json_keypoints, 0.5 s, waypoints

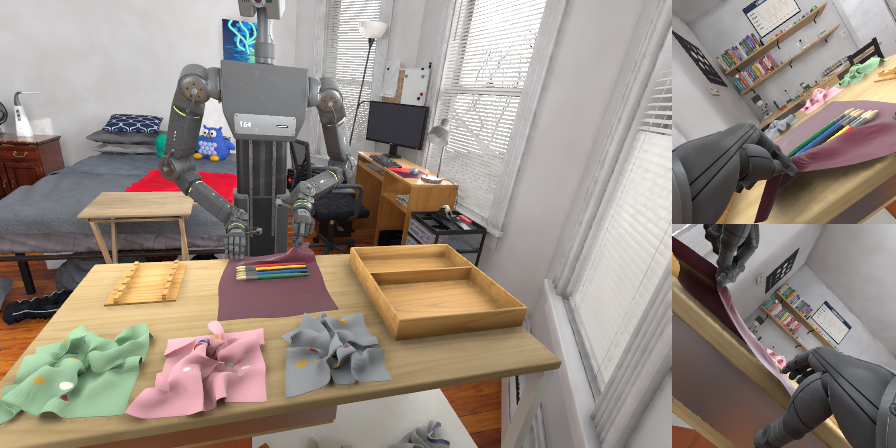R 315 -87 -12, 71 0 -71, 71 0 71, 73, tips 13 -3 104, 18 82 106, 4 82 105, -11 82 102, -24 82 89. L 340 80 49, 44 -17 -88, -90 0 -44, 0, tips 9 -50 101, 18 -39 104, 5 -63 104, -9 -36 47, -18 -35 43. Base. Camera 1273 -71 499, -89 26 -37, 25 96 8
{"right": {"points": [230.5, -86.6, 72.9, 282.7, -86.7, -44.7, 348.3, -86.8, 21.0], "thumb": [12.6, -3.4, 104.5], "index": [18.1, 82.1, 105.6], "middle": [3.6, 82.1, 105.5], "ring": [-10.5, 82.0, 101.9], "little": [-23.8, 82.2, 88.8]}, "left": {"points": [287.9, 100.4, 155.4, 331.1, 80.3, 44.9, 349.1, 80.2, 53.7], "thumb": [8.5, -49.6, 100.7], "index": [18.1, -38.7, 104.4], "middle": [5.3, -62.6, 104.2], "ring": [-8.9, -35.9, 46.7], "little": [-18.3, -35.1, 42.6]}, "base": [0.0, 0.0, 0.000]}

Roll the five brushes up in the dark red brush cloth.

{"right": {"points": [229.4, -86.8, 65.0, 281.4, -87.1, -52.6, 346.9, -87.1, 12.8], "thumb": [12.7, -3.4, 104.5], "index": [18.4, 81.4, 105.3], "middle": [3.6, 81.9, 105.5], "ring": [-10.6, 81.8, 101.9], "little": [-23.8, 83.0, 88.4]}, "left": {"points": [287.7, 100.4, 155.5, 331.0, 80.3, 44.9, 348.9, 80.3, 53.7], "thumb": [14.6, -58.5, 96.9], "index": [16.3, -30.1, 100.6], "middle": [5.3, -63.0, 104.1], "ring": [-9.1, -36.1, 46.3], "little": [-17.7, -34.3, 43.2]}, "base": [-0.1, 0.0, 0.000]}
